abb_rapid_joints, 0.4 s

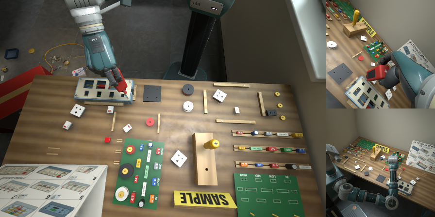R joints 69 51 -43 106 78 -85 9, 549 -154 237, 3 2 -100, 79 61 4, 33, tips -1 22 122, 24 65 124, 8 73 125, -10 43 56, -22 42 51. Torso joints 640. Base. Camera 734 93 667, -30 -12 -95, -40 92 1
MoveAbsJ [69.5,50.9,-42.6,106.4,78.3,-84.6,9.2], vmax, fine, tool0;
g_MoveTo 32.5;
Set_thumb [-1.3,21.5,122.1];
Set_index [24.0,65.2,124.3];
Set_middle [8.4,72.9,124.6];
Set_ring [-10.3,42.9,55.6];
Set_little [-22.0,42.0,50.8];
Set_torso [639.9];
Set_base [0.0,0.0,0.0];

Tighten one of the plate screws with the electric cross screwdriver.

MoveAbsJ [70.1,48.6,-41.5,99.0,88.1,-86.9,-11.1], vmax, fine, tool0;
g_MoveTo 21.3;
Set_thumb [24.1,40.0,119.6];
Set_index [21.9,61.9,123.6];
Set_middle [5.1,60.9,121.8];
Set_ring [-10.4,43.2,55.2];
Set_little [-21.5,41.6,51.2];
Set_base [0.1,-0.2,-0.1];
